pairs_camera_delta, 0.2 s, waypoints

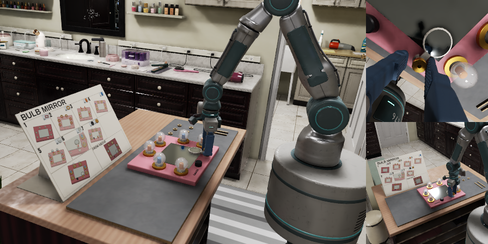R 94 105 1252, -7 90 43, -6 -44 90, 36. Base. Camera 609, 6 -93 -37

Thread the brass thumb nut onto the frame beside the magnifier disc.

position x=+0 y=+0 z=+0 rotation rx=+0.1 ry=-1.5 rz=-0.7 | base forward=+0 left=+0 turn_left=+0.0
